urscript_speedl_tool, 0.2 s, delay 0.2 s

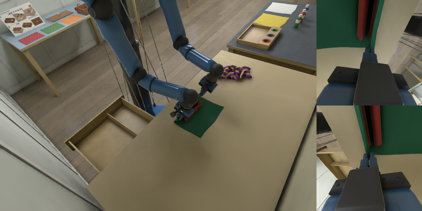R 21 837 653, -25 94 22, 71 33 -63, 8. L 181 837 832, -25 94 22, -70 -33 63, 2. Base. Camera 1698, -9 74 67, 99 13 0

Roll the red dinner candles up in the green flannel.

speedl(in_tool([-0.001, 0.027, 0.009, 0.08, 0.00, 0.00]), a=5) # right
rq_move(185) # right
speedl(in_tool([-0.001, -0.028, 0.013, -0.09, -0.01, -0.01]), a=5) # left
rq_move(184) # left
set_base([0.000, 0.000, 0.00])
